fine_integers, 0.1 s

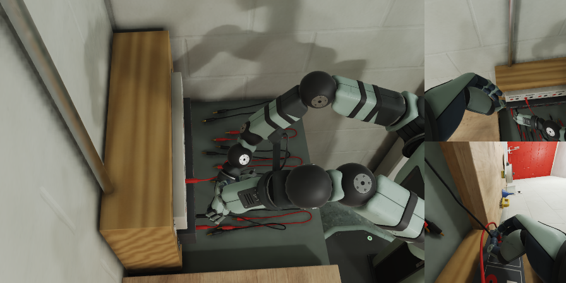R 628 -74 145, 56 13 -82, 3 98 18, 0, tips 13 34 89, 16 43 92, 6 37 55, -9 34 50. L 583 27 588, 5 -61 -79, -92 -33 20, 9, tips 13 -29 105, 18 -50 105, 3 -50 105, -10 -51 102. Base. Camera 639 380 1363, -2 -50 -87, -100 6 -1
62803,-7367,14529,1068,25398,2127,0,1292,3423,8944,1637,4303,9175,563,3670,5494,-852,3391,4960,58265,2651,58841,21518,-14044,5323,852,1277,-2875,10454,1767,-4997,10511,350,-4978,10516,-1047,-5065,10228,0,0,0

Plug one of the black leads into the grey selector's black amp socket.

64282,-7459,14664,1098,25330,2127,0,1864,5582,7255,2110,2230,7215,562,3667,5376,-852,3440,4843,58454,2652,58732,21515,-14032,5297,888,1281,-2843,10463,1760,-5064,10555,351,-4997,10525,-1050,-5116,10232,-6,1,0
